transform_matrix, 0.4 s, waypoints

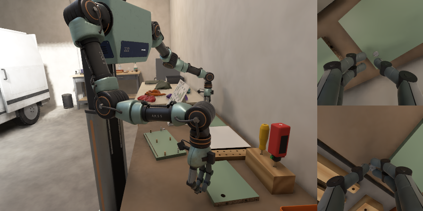R 496 -266 64, -1 0 -100, 32 95 0, 3, tips 0 -10 145, 12 9 147, -12 11 146. L 319 666 66, -1 0 -100, 8 100 0, 13, tips 0 16 146, 12 -15 147, -12 -15 147. Base. Camera 618 -749 458, -44 86 -25, 89 45 -4
right matrix: -0.949 0.315 -0.013 0.496 0.315 0.949 0.005 -0.266 0.014 0.000 -1.000 0.064; gripper: 0.003; thumb: 0.000 -0.010 0.145; index: 0.012 0.009 0.147; middle: -0.012 0.011 0.146
left matrix: -0.997 0.079 -0.007 0.319 0.079 0.997 -0.001 0.666 0.007 -0.001 -1.000 0.066; gripper: 0.013; thumb: 0.000 0.016 0.146; index: 0.012 -0.015 0.147; middle: -0.012 -0.015 0.147
base: 0.000 0.000 0.000

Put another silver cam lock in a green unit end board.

right matrix: -0.923 0.385 -0.003 0.567 0.385 0.923 0.001 -0.225 0.003 0.000 -1.000 0.068; gripper: 0.000; thumb: 0.000 -0.004 0.143; index: 0.012 0.005 0.145; middle: -0.012 0.005 0.144
left matrix: -0.997 0.079 -0.007 0.319 0.079 0.997 -0.001 0.665 0.007 -0.002 -1.000 0.067; thumb: 0.000 0.016 0.145; middle: -0.012 -0.014 0.147
